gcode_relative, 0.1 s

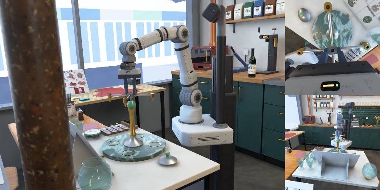R 450 244 311, 0 -1 -100, 96 -28 0, 30. Base. Camera 495 1560 557, -8 -98 -20, -99 9 -5

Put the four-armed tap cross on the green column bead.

G91 G1 X-0.2 Y-1.1 Z-5.1 A0.0 B0.0 C0.0 S1.2
